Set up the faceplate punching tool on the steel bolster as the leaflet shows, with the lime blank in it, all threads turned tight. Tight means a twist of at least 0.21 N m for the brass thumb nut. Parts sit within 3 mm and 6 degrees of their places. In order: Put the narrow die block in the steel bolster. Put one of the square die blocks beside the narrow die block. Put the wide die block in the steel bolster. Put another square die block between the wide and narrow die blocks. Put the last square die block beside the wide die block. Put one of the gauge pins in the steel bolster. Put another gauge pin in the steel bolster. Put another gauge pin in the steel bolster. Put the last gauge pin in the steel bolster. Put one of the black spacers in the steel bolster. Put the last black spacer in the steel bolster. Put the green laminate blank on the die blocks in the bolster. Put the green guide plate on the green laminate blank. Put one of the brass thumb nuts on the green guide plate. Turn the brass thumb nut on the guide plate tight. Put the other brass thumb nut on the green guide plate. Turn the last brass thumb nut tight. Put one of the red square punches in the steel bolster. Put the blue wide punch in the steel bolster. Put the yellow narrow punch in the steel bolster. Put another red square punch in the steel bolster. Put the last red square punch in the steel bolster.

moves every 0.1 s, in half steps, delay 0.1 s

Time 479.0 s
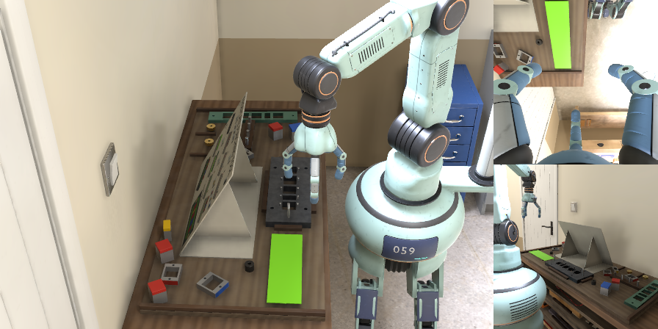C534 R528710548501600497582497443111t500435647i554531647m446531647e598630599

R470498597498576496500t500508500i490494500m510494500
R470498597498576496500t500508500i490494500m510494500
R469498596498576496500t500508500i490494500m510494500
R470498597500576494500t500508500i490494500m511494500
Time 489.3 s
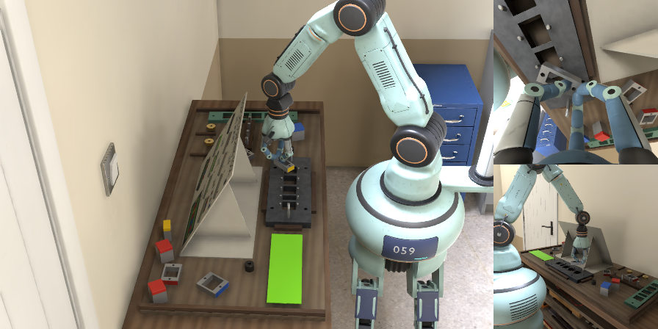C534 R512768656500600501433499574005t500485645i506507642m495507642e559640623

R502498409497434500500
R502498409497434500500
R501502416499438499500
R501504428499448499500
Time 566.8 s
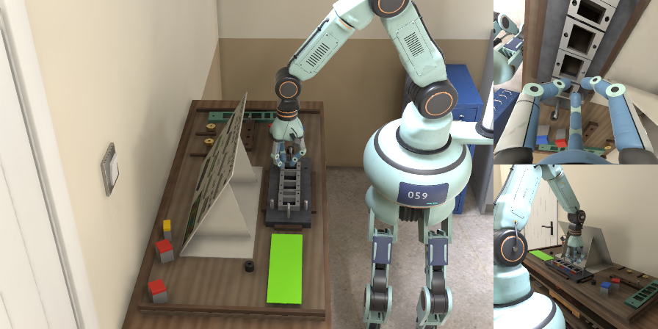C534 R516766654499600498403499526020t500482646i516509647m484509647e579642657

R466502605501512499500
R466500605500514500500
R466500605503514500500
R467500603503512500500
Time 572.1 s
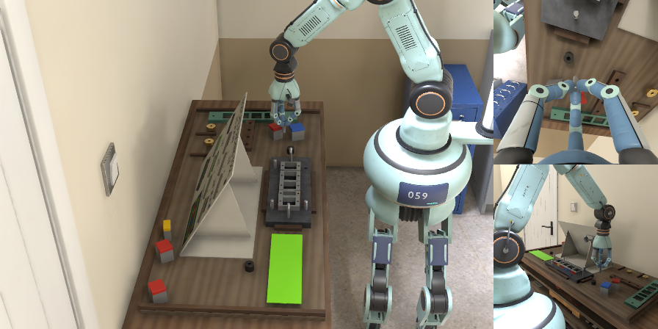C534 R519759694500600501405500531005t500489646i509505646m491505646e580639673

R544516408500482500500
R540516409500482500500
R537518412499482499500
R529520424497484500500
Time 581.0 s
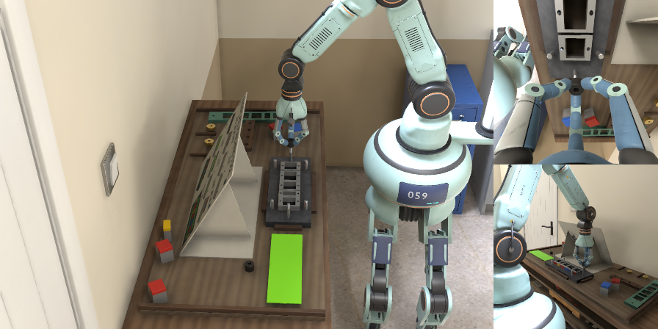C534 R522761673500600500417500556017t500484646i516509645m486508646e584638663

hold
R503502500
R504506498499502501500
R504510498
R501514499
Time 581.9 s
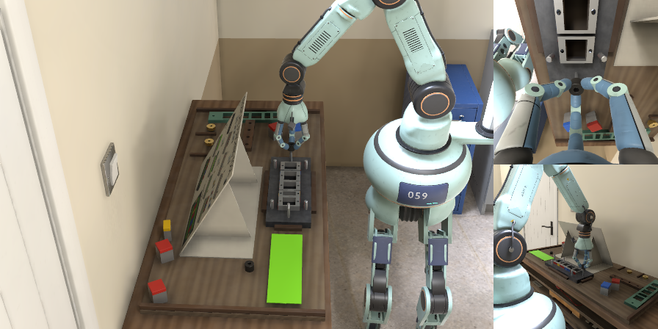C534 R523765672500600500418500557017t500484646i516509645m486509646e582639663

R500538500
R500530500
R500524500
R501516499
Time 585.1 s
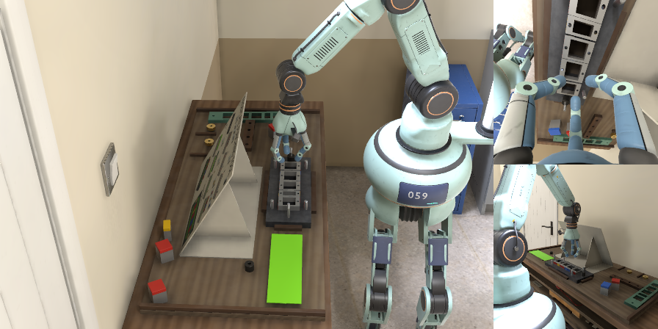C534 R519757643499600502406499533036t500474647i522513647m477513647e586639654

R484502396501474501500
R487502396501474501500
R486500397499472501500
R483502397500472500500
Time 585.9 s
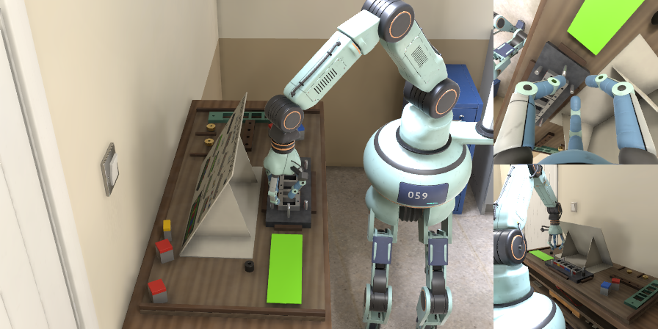C534 R511759598497600504400498493036t500474647i522513647m477513647e578650635

R465520405500474500500
R459526408500476500500
R454530411501476501500
R450532416501478501500
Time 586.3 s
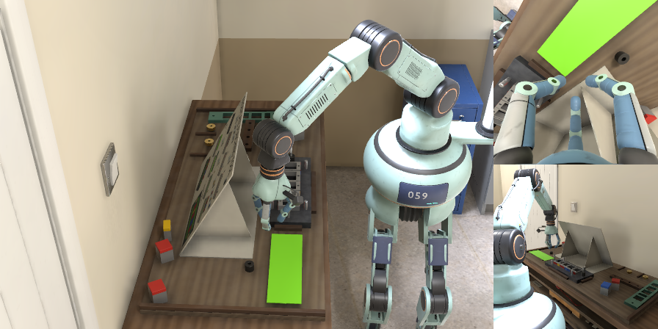C534 R502763578497600505403498474036t500474647i522513647m477513647e570663623

R451534420500478500500
R459534432499482501500
R467530445499486501500
R477526466499490501500
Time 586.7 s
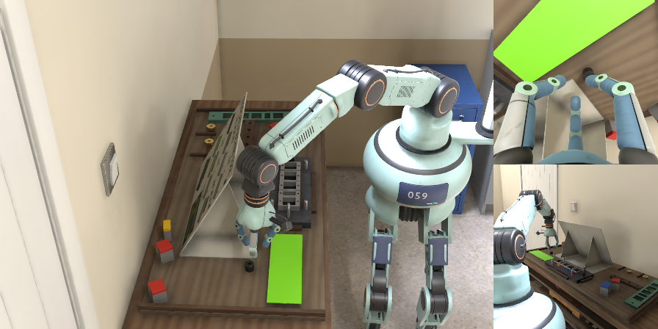C534 R493770562496600506408499460036t500474647i522513647m477513647e561685614

R487524482499494501500
R494512492
hold
R500500500
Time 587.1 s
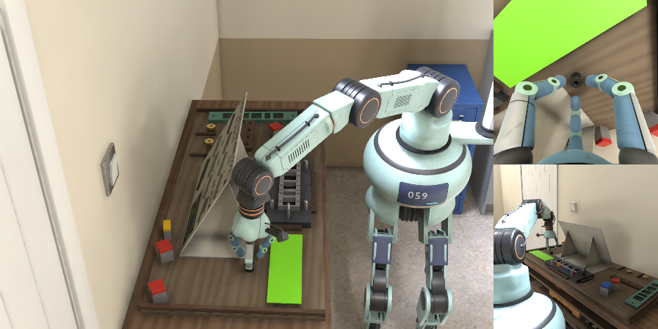C534 R490774558496600505410498457036t500474647i522513647m477513647e558696611

hold
hold
hold
R499512501
R496524502
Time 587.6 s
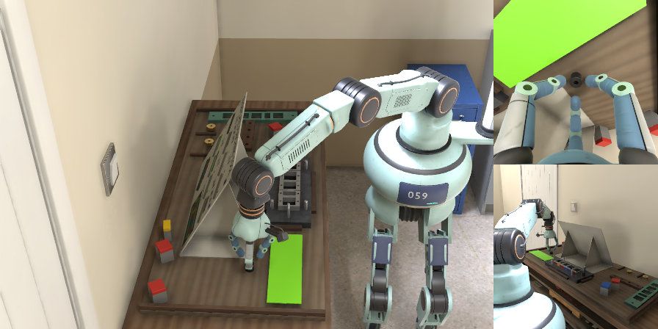C534 R490774558495600505410498457036t500474647i522513647m477513647e558695611

R496526502
R499522501
R500512500
hold
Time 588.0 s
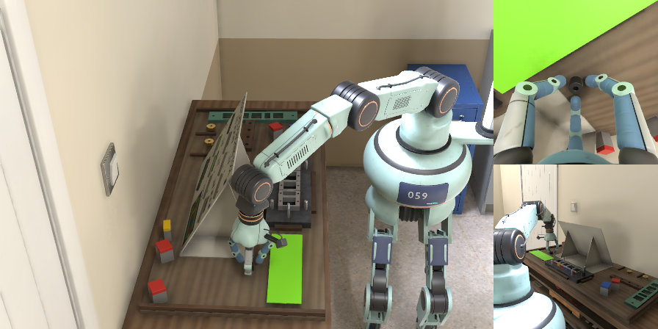C534 R490779558495600505410498457036t500474647i522513647m477513647e557698611

hold
Rt500505500i495497500m504498500
hold
Rt500505500m504498500
Rt500505500i495497500m505498500
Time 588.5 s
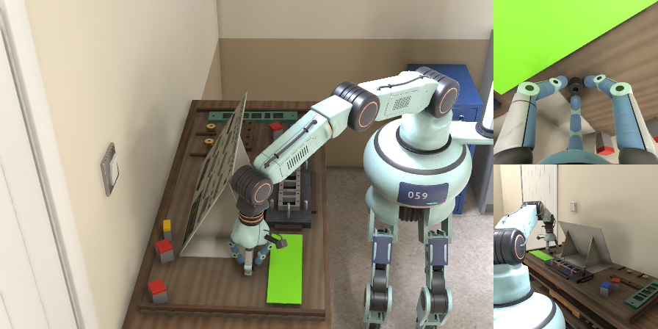C534 R490780558495600505410498457032t500476647i521512647m479512647e557698611

Rt500505500i495497500m504498500
Rt500505500i495497500m504497500
Rt500501500i499499500m502499500
Rt500505497i493496496m507496496
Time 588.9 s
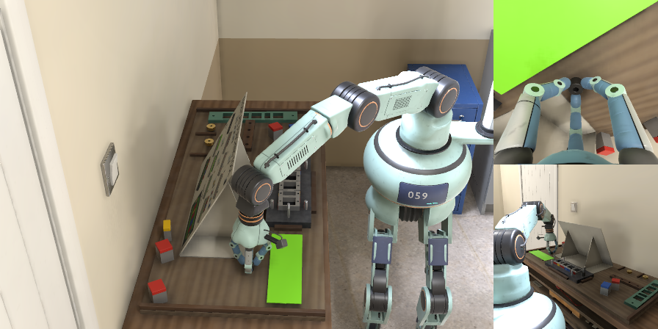C534 R490780558495600505410498457021t500482647i515509647m483510647e557698611

Rt500510495i487492492m513493493
Rt500514493i483490489m517491490
hold
Ri484491491m515492492
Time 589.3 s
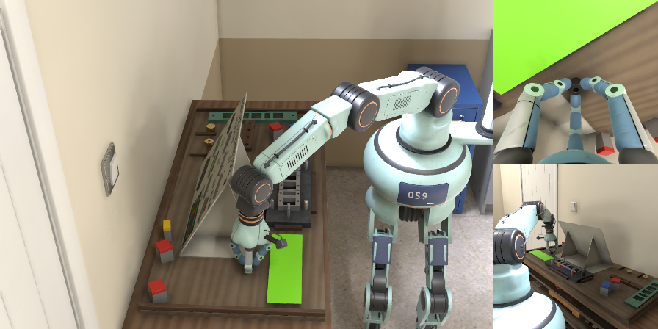C534 R490780558495600505410498457017t500483646i514508646m485508646e557698611

hold
hold
R503484506
R509468514
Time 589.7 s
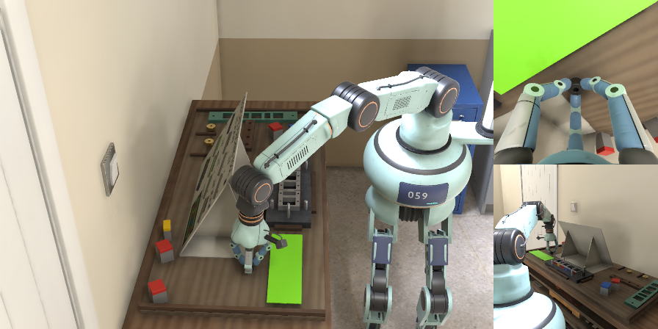C534 R490780558495600505410498457017t500484646i514508646m485508646e557698611

R523460537
R538464565
R549464580
R552466586501500499500
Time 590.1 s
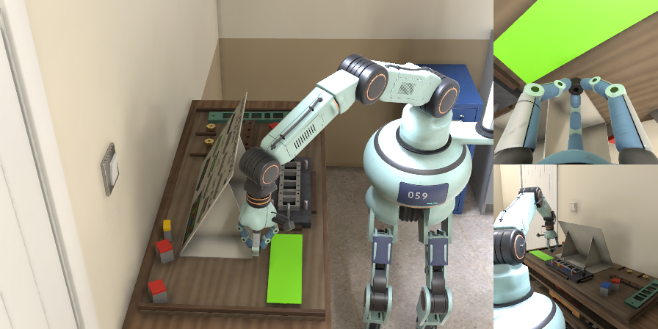C534 R496772568495600505410497457017t500484646i514508646m485508646e561682615

R552466586
R550466584
R550466584
R550470581
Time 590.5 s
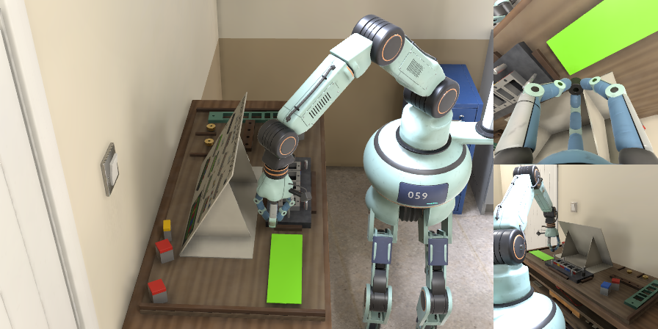C534 R507764587495600504410497457017t500484646i514508646m485508646e571661625

R544476573
R535482559
R524496541i484490490m516493492
R514508523
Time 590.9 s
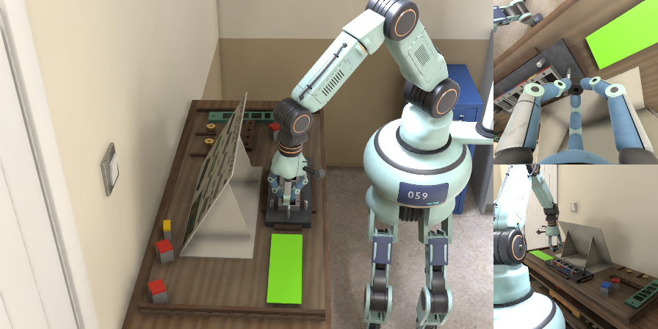C534 R516760601495600504410498457017t500484646i514508646m485508646e580649634

R506508511
hold
hold
hold
R497504500499500499500
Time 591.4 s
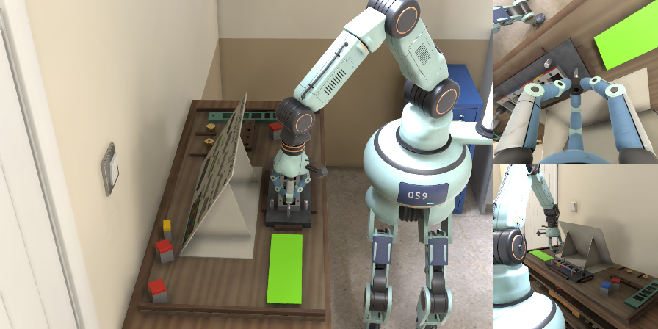C534 R517761603496600505410498457017t500484646i514508646m485509646e581647636

R499506501496500496500
R499510501
R499512501
R500516500
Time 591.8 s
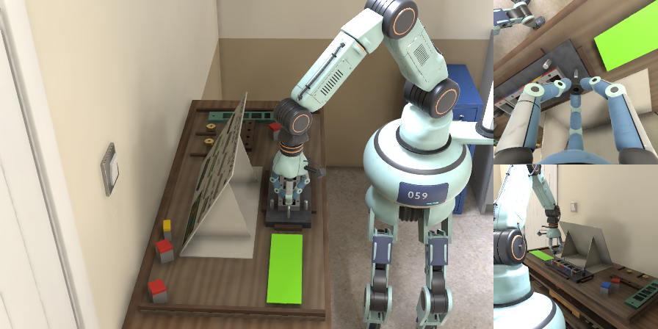C534 R517763604498600503410499457017t500484646i514508646m485509646e580648636

R501518499
R500528500
R500538500
R500538500
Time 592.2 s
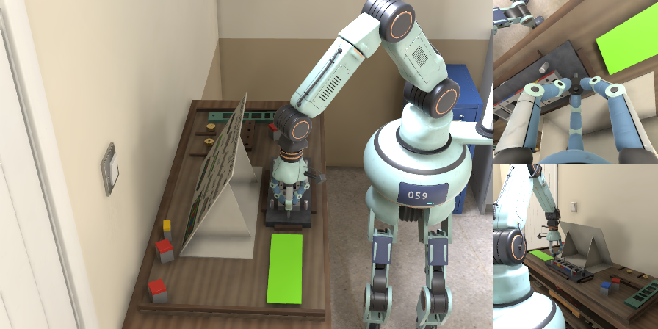C534 R517768604498600503410499457017t500484646i514508646m485509646e578650634

R500532500
R500524500
R500516500
hold
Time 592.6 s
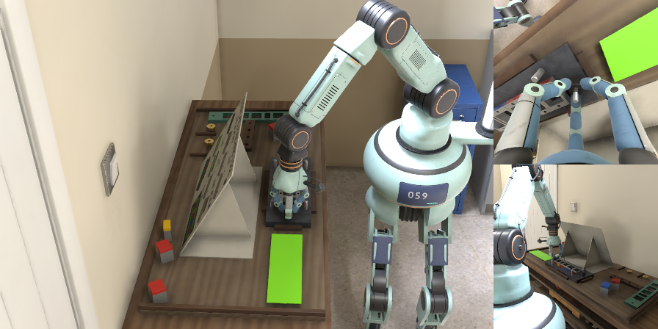C534 R517774604498600503410499457017t500484646i514508646m485509646e575653632

hold
hold
Rt500506498i492495496m508497497
R500500500t500499500i499500500m501500500
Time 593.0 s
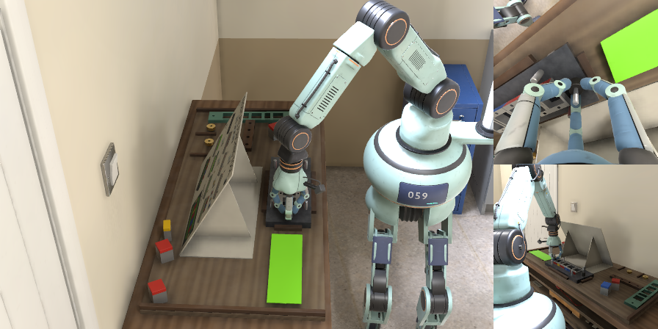C534 R517775604498600503410499457017t500484646i515508646m485509646e575653632

Rt500498500i502501500m498501500
Rt500496500i503502500m496502500
Rt500496500i503502500
hold
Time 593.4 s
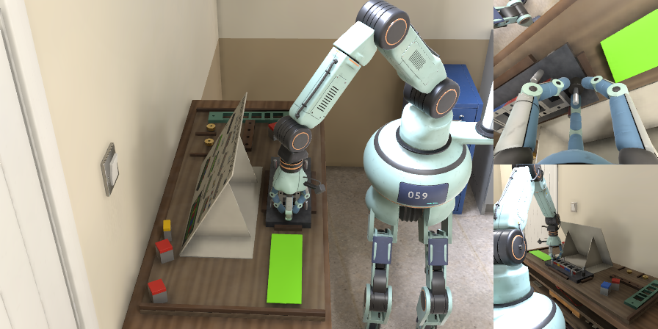C534 R517775604498600503410499457024t500480646i517510647m483510646e575653632

Rt500498500i502501500
Ri502501500m499501500
Rt500499500m499501500
hold
Rm499500500
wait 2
R500480500
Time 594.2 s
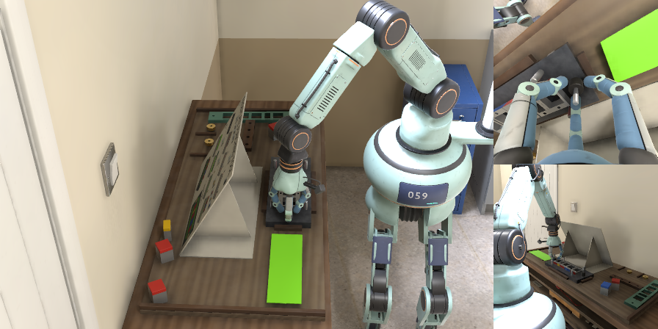C534 R517775604498600503410499457030t500477647i520511647m480511646e575653632

R500460500
R501442499500502500500
R498438493
R496460480499506499500
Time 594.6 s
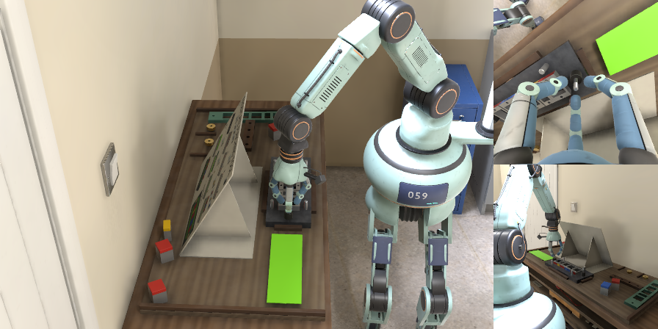C534 R517765603497600503409499457030t500477647i520511647m480511646e578650634

R494488468499510499500t500494500i505503500m495503500
R494504468500510500500t500482500i515509500m485509500
R495506473500510500500t500471500i525514500m475515500
R496506475499508501500t500465500i531518500m469518500
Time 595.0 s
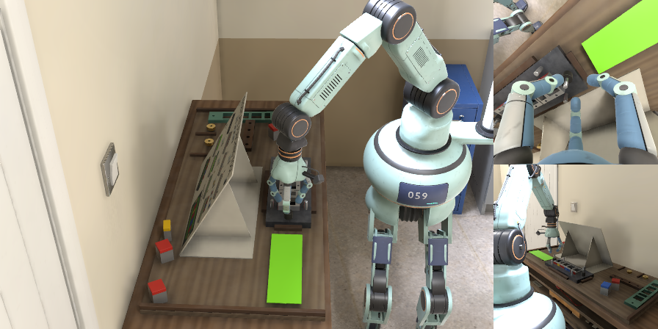C534 R516763597498600503407499463051t500465647i529516647m472516647e579650633

R496506475497508500500t500471500i529517500m471517500
R495506476499508499500t500480499i519511499
R495506476500508500500
R496504475500508500500
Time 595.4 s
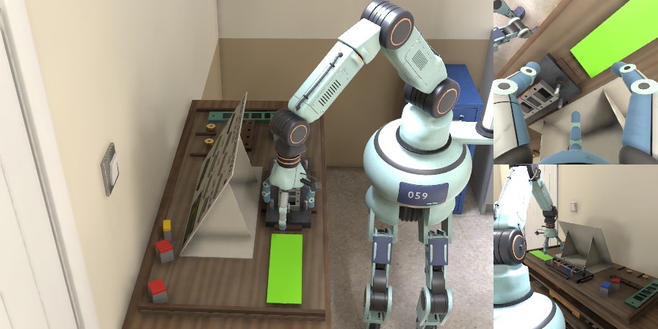C534 R515764592498600502405499469122t500431647i560534647m440535647e577653630

R498506476499508499500
R495506476497508500500
R495506476499508501500
R496506475500508500500
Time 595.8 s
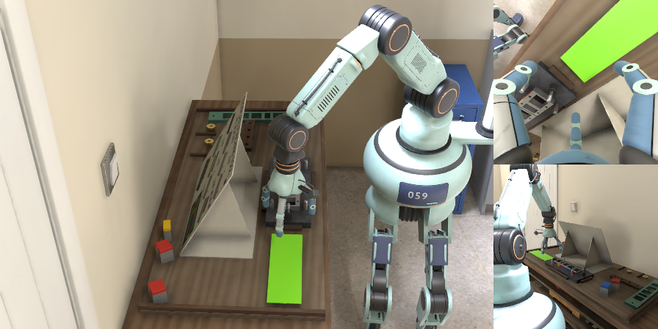C534 R514765587498600502403499475126t500429646i561535647m439536647e575655628

R496506475500508500500
R495504476500508500500
R495506476499506499500
R496506475497506500500
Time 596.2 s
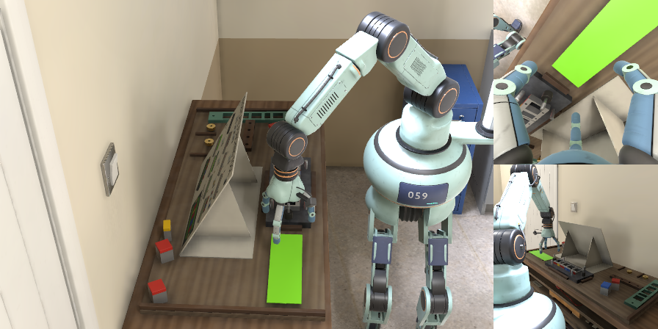C534 R513766581499600502402499481126t500429646i561535647m439536647e574659625

R496506475499508501500
R496506478500508500500
R495506476499508499500
R496506475499508499500
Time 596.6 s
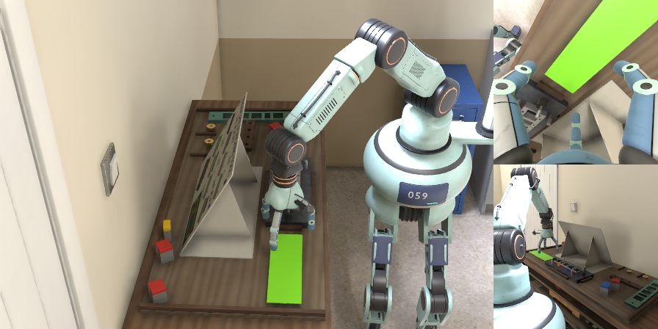C534 R512767576499600501401499487126t500429646i561535647m439536647e572662622

R496506475500508500500
R496504475500508500500
R495506476500508500500
R495506476497508500500
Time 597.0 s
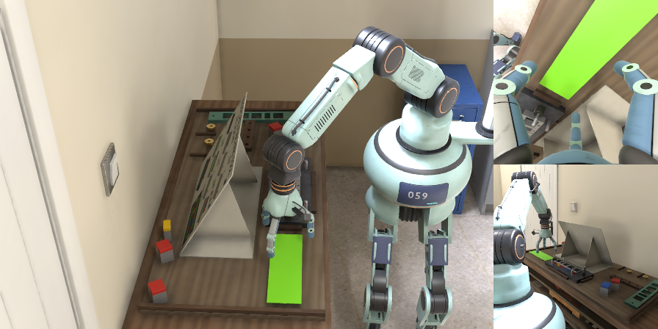C534 R511769570500600501400500493126t500429646i561535647m439536647e571666619

R496506475497508500500
R498506476500508500500
R496508478500508500500
R495508476500508500500
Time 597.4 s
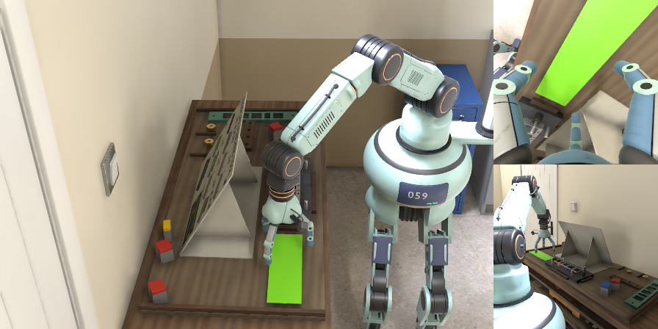C534 R510770565500600501400500499126t500429646i561535647m439536647e570670617

R495508476499508499500
R496508478499506499500
R496508480499506501500
R496510483
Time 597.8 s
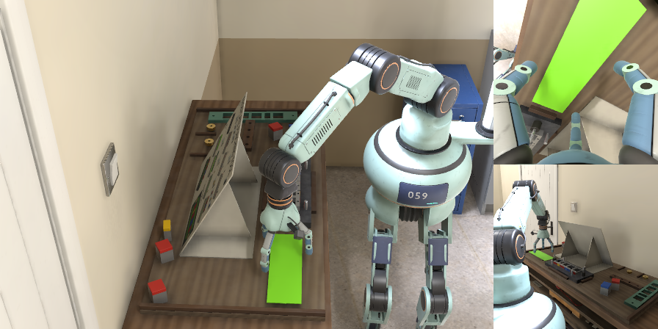C534 R509772561500600500400500504126t500429646i561535647m439536647e568674614

R498510487500504500500
R498512490
R500512494500502500500
R500508497
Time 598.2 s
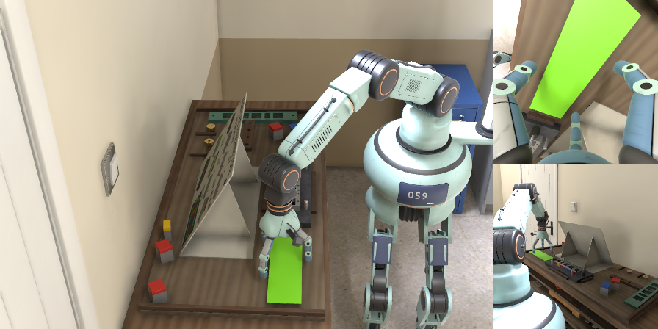C534 R509774557500600500400500507126t500429646i561535647m439536647e567677612

hold
hold
R499512501
R499524501499502499500
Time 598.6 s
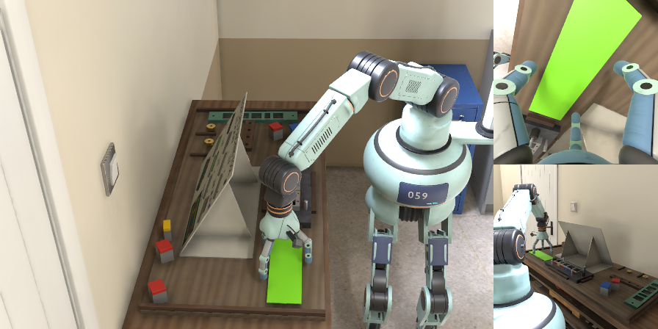C534 R509775557500600500400500508126t500429646i561535647m439536647e567678612

R500528500
R500524500
R500514500
hold
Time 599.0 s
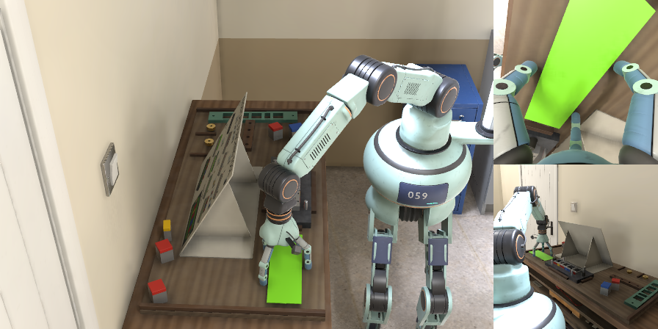C534 R509781557501600500400501508126t500429646i561535647m439536647e566681611

hold
Rt500509500i496498500m504497500
Rm508495500
R500500500t500506500i496498500m504498500
Ri496498500m504498500
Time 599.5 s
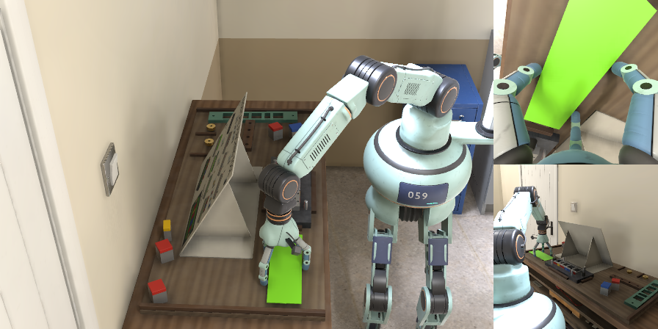C534 R509781557500600500400500508115t500436646i558534647m443533647e566681611

Rt500495500i496498500m503498500
Rt500497500i499499500m501499500
Rt500504501i493496501m507496501
Rt500508501i492495501m508495501
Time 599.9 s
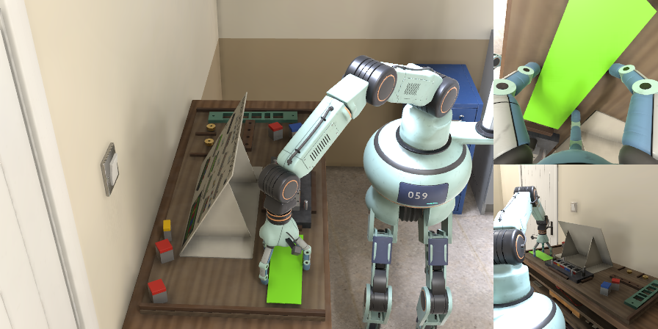C534 R509781557500600500400500508113t500433646i555532647m446532647e566681611

Rt500504500i499499500m500499500
Rt500503500i499498500m501499500
Rt500507500i496496500m504496500
hold
Rt500508501i494494500m506494500
Rt500506501i497496500m503496500
Rt500505500i499497500m501497500
Rt500504500i501498500m499497500
Rm499498500
Ri501498500m499498500
Rt500503501m499499500
